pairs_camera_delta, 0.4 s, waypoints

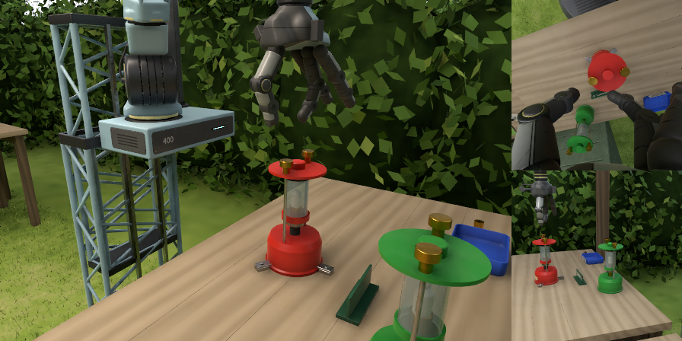R 64 -108 654, -1 95 31, 82 -18 55, 49, tips 0 -43 176, 30 125 157, 0 29 178, -30 125 157. Camera 426, 0 -95 -31

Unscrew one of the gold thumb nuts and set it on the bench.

position x=+0 y=+0 z=+0 grip=-31 thumb thumb_x=+0 thumb_y=+17 thumb_z=-3 index index_x=+0 index_y=-5 index_z=+4 middle middle_x=+0 middle_y=-21 middle_z=-6 ring ring_x=+0 ring_y=-5 ring_z=+4
